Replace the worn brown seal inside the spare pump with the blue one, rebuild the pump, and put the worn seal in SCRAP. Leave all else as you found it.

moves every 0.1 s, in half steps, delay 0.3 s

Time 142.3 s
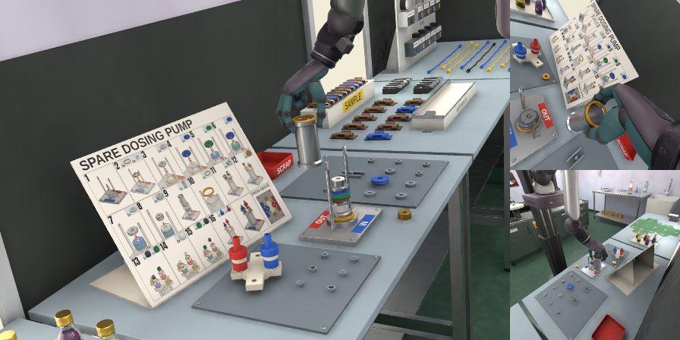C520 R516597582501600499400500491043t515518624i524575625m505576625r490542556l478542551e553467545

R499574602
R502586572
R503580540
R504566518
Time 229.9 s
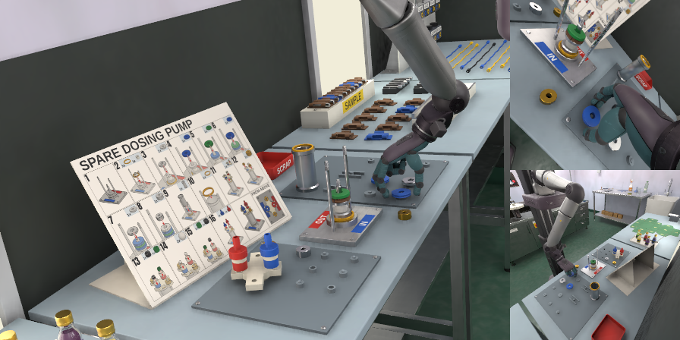C520 R566641578500600503403500526053t515513624i524580626m507581625r490540565l478540557e550518549

R486410488500484500500
R479392484500478500500
R470380479500474500500l500499501
R462376473500472500500e473392444
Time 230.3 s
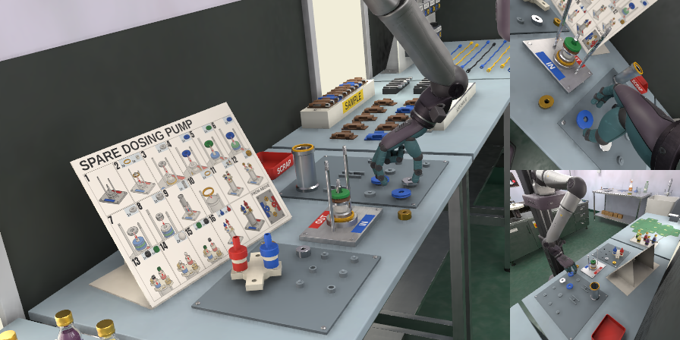C520 R565630577500600503402500522053t515513624i524580626m507581625r490540566l479540559e547509546

R451380464500468500500e478398436
R435400453500466500500e477408421
R418422442500466500500e479420413
R402452433500466500500e480442412
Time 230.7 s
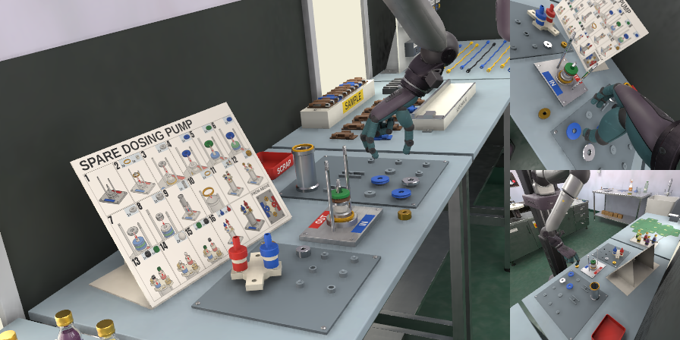C520 R559611573500600503400500507053t515513624i524580626m507581625r490540566l479539560e543492538

R395476429500468500500e482460415
R398492428500472500500e487474424
R406498435500474500500e489482432
R426500448500480500500e492490448
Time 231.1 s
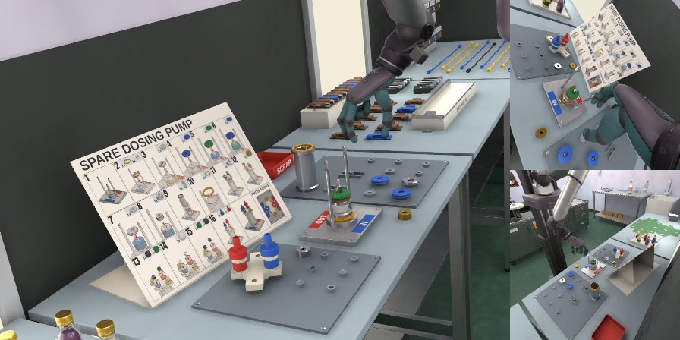C520 R544601563500600503401500488053t515513624i524580626m507581625r490540566l479539560e540481524

R446498461499486502500e495494463
R470500477499492502500
R486500488
hold
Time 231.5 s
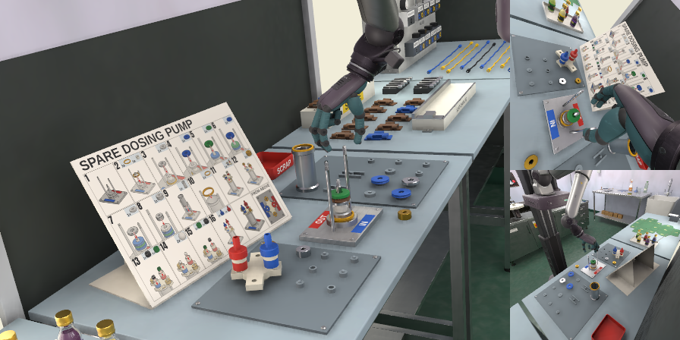C520 R530601554499600503403500476053t515513624i524580626m507581625r490540566l479539560e538479515

R500498500
hold
hold
R504522502
R504546502
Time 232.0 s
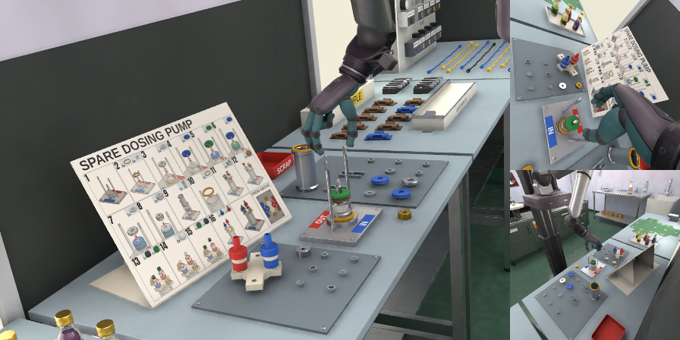C520 R528601553499600503403500474053t515513624i524580626m507581625r490540566l479539560e538479514

R504574500
R504588502500500500500
R504592500e491582520
R504588500e494584515
R504572500
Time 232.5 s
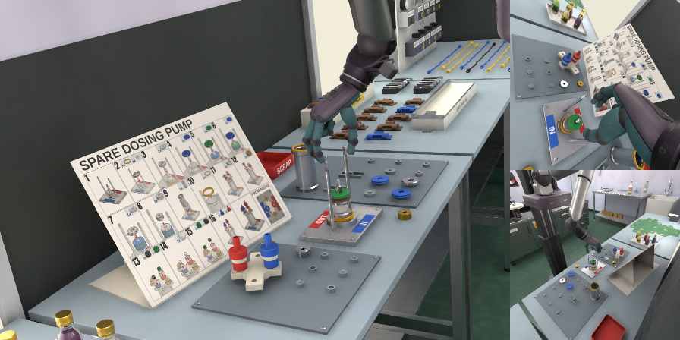C520 R528609553499600503403500474053t515513624i524580626m507581625r490540566l479539560e537487517

R503554499t500506500i500494500m500494500
R502536501t500512500i500488500m500488500
R502528501t500512500i500488500m500488500
Rt500501500i500499500m500499500
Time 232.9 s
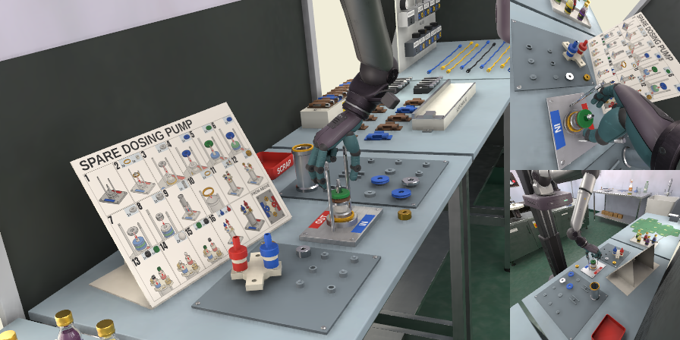C520 R529622553499600503403500474053t515513624i524580626m507581625r490540566l479539560e536497518

Rt501505499i499499499m500499499r500500499l500500499
Rt501508498i499498499r500500497l501500497
Rt501510498i499495499m500496499
Rt501511498i500495499m500495499r500500497l501501497
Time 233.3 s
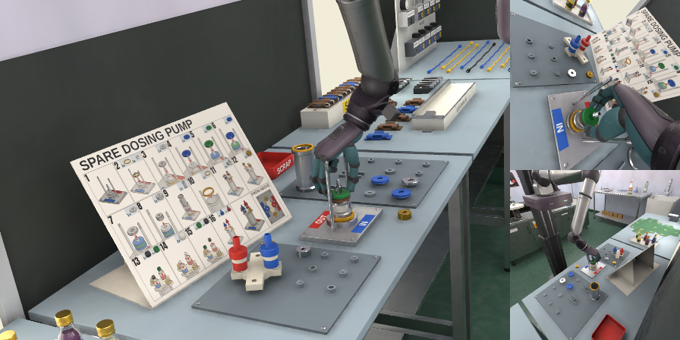C520 R528626553499600503403500474038t514519625i524572626m507572626r490540566l479539560e536501520

Rt501511498i500494499r500500497l501500497
Rt501512498l500500498
Rr500500497l500500498
R503496499
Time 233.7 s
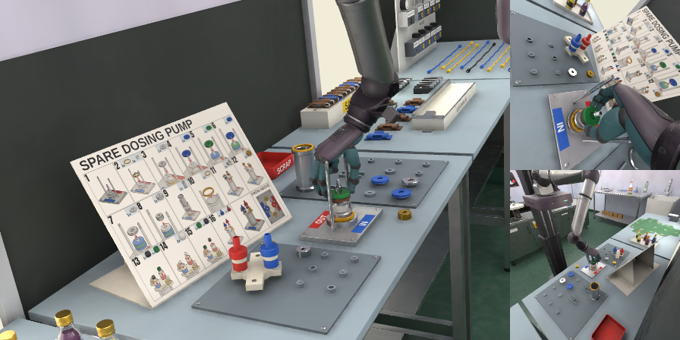C520 R528627553499600503403500474036t515521624i524572625m507572625r490540562l479539556e536501520

R503486499i499494499m499495499r500500497l500501498
R503468499
R503446499
R503426499r499501499l500501499
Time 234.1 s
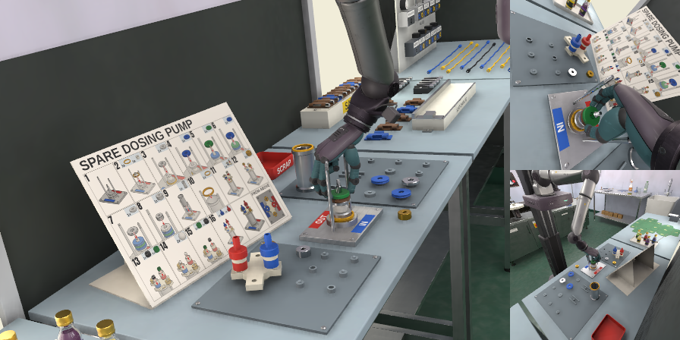C520 R528627553499600503403500474036t515521624i524572625m507572625r491540559l479540553e536501520

R502412501
R504404502
R504400505r500501499l500501499e508416481
R517414523500506500500e510430494
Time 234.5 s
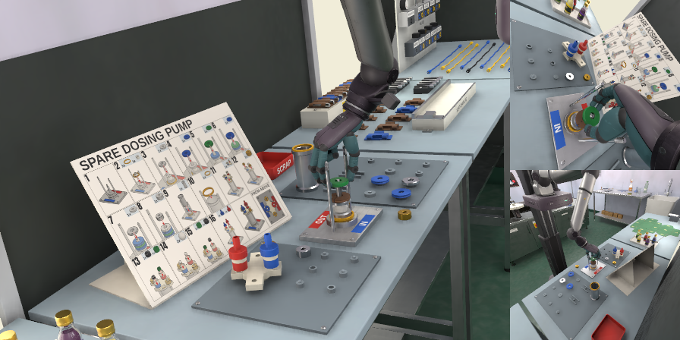C520 R528619553499600503403500474036t515521624i524572625m506572625r490541557l479541552e536495519

R533438552500514500500e510456519
R553466582498524499500r500502499e513486551
R565484602498530499500
R572504610500534500500
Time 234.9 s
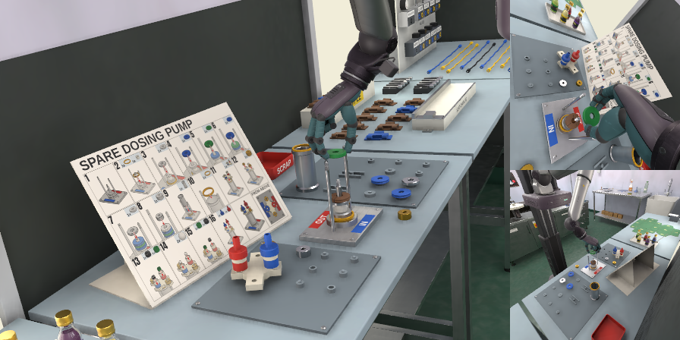C520 R529604554499600503403500476036t515521624i524572625m506572625r490542556l478542551e537482516

R571528607500536500500
R564556596500538500500
R553584579500540500500e519582574
R540600560502538501500e516590559
